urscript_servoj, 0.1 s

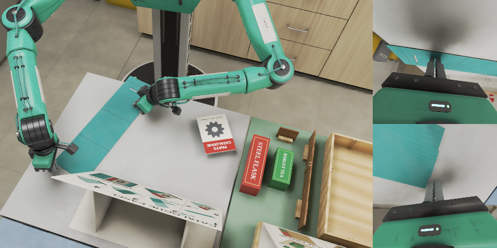R joints 80 22 -89 50 82 -79 -70, 788 -221 13, 6 -1 -100, 99 16 6, 3. L joints 61 31 -78 102 93 -65 131, 488 -20 17, -23 -58 -78, 93 -37 0, 5. Torso joints 587. Base. Camera 1236 230 1053, -56 -5 -83, -16 99 5
servoj([1.3886, 0.3798, -1.5536, 0.8813, 1.4307, -1.3752, -1.2190]) # right
rq_move(248) # right
servoj([1.0571, 0.5374, -1.3528, 1.7886, 1.6210, -1.1264, 2.2819]) # left
rq_move(244) # left
set_torso([0.587])
set_base([0.000, 0.000, 0.0000])

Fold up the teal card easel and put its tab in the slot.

servoj([1.3770, 0.3860, -1.5539, 0.9012, 1.4215, -1.3671, -1.2042]) # right
rq_move(240) # right
servoj([1.0466, 0.5271, -1.3676, 1.7747, 1.6077, -1.1240, 2.2792]) # left
rq_move(238) # left
set_torso([0.586])
set_base([0.000, 0.000, -0.0003])
